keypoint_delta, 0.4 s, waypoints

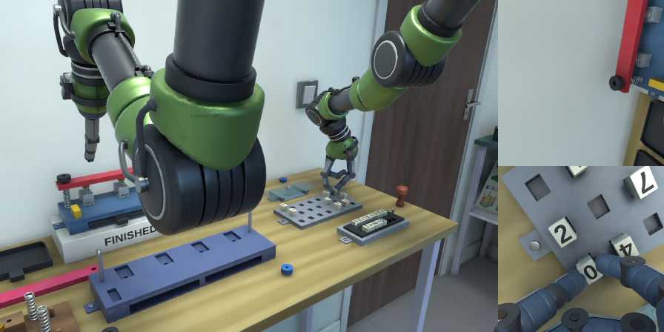R 261 437 1055, -6 100 -4, -99 -7 -16, 0, tips 0 -5 143, 12 19 147, -12 -22 98. L -312 168 724, -48 55 68, 32 83 -45, 126, tips 0 75 145, 12 -74 147, -12 -74 147. Base. Camera 471, 1 34 94, 100 -2 0

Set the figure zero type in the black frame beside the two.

R501487500t500505498i500491497m500500500 L500500500 B500500500
